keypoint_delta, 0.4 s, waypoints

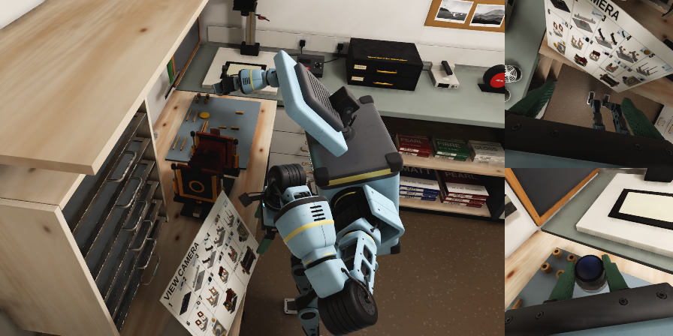R -141 1057 1778, -31 54 78, 90 -10 42, 42. L 48 822 637, -26 97 -1, -3 0 100, 110. Base. Camera 1175, 2 68 73, 100 -3 0

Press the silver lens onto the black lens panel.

R504407412530529489490496498 L500500500 B500500500
